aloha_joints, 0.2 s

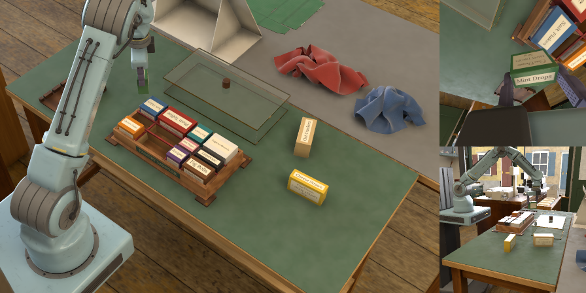R joints -9 43 21 91 -35 58 69, 578 218 142, 1 0 -100, -72 -69 0, 60. Torso joints 582. Base. Camera -266 -661 1219, 53 37 -76, 60 -80 3
[-0.161, 0.750, 0.375, 1.593, -0.612, 1.005, 1.212, 0.84, 0.582, 0.000, 0.000, 0.000]

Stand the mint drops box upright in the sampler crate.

[-0.124, 0.716, 0.412, 1.678, -0.629, 0.958, 1.103, 0.71, 0.583, 0.000, 0.000, 0.000]
